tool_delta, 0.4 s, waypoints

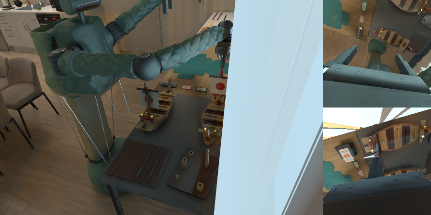R 305 575 1167, 1 100 1, -38 1 -93, 0. L 13 284 1346, 0 100 0, -26 0 -96, 110. Camera 907, -5 58 81, 100 8 0

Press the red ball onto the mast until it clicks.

R497501465498499500540 L503500501500501500500
